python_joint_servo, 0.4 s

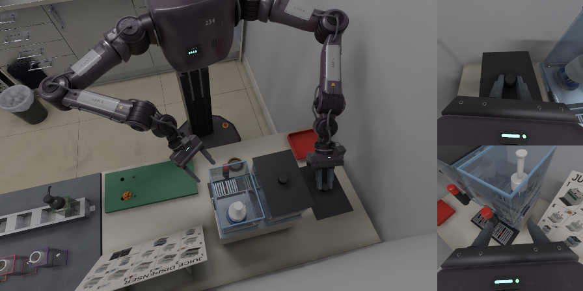R joints 67 70 -74 124 -41 -24 -82, 535 -161 281, 65 36 -67, 49 -87 1, 74. L joints 87 46 -105 79 -23 -11 -79, 739 212 240, 74 -24 -63, -31 -95 0, 27. Torso joints 801. Base. Camera 856 -222 1068, -44 16 -88, 39 92 -2
right.servo_j([1.173, 1.226, -1.299, 2.171, -0.723, -0.422, -1.427])
right.gripper.move(0.074)
left.servo_j([1.527, 0.794, -1.840, 1.374, -0.399, -0.197, -1.374])
left.gripper.move(0.027)
torso.move(0.801)
base.move(0.000, 0.000, 0.000)

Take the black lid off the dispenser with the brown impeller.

right.servo_j([1.440, 1.045, -1.207, 1.962, -1.114, -0.160, -1.357])
right.gripper.move(0.053)
left.servo_j([1.326, 0.674, -1.880, 1.157, -0.186, -0.155, -1.442])
left.gripper.move(0.014)
